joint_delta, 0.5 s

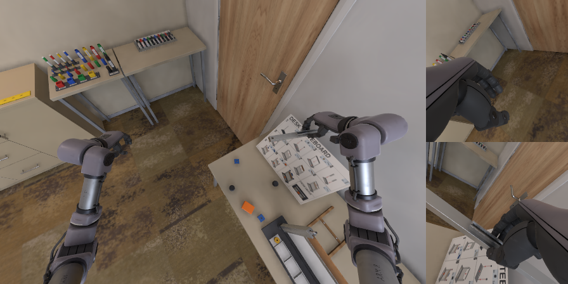R joints 20 42 116 47 -89 7, 528 -397 377, 4 2 -100, 97 22 4, 16, tips 16 31 124, 22 62 125, 5 62 125, -12 43 55, -28 40 51. L joints 8 35 117 30 -84 15, 501 401 286, 1 0 -100, -100 0 -1, 33, tips 15 -22 124, 23 -71 126, 5 -71 126, -11 -40 66, -27 -38 59. Torso joints 532. Base. Head 0 63. Camera 223 0 885, 45 0 -89, 0 -100 0

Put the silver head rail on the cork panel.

R498477535385447624485t501526490i499487495m500487494r500500500l500500500 L500499500500500500501t500501500i500501500m500500500r500500500l500500500 B500500500
